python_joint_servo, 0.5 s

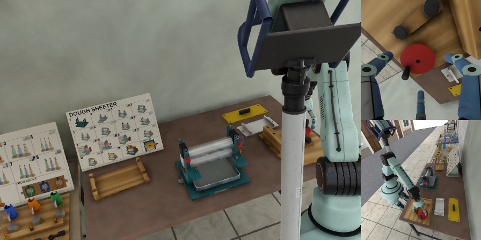R joints 27 29 98 5 38 -57, 466 -254 105, 10 -7 -99, 90 44 6, 122, tips 0 -71 146, 55 31 147, -63 36 147. Torso joints 251. Base. Camera -491 597 978, 80 -21 -57, -31 -95 -10
arm.servo_j([0.478, 0.506, 1.708, 0.091, 0.665, -0.988])
arm.gripper.move(0.122)
arm.move_thumb(0.000, -0.071, 0.146)
arm.move_index(0.055, 0.031, 0.147)
arm.move_middle(-0.063, 0.036, 0.147)
torso.move(0.251)
base.move(0.000, 0.000, 0.000)

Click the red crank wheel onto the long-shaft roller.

arm.servo_j([0.480, 0.549, 1.701, 0.088, 0.631, -0.986])
arm.gripper.move(0.121)
arm.move_thumb(0.000, -0.071, 0.147)
arm.move_index(0.054, 0.031, 0.147)
arm.move_middle(-0.062, 0.036, 0.147)
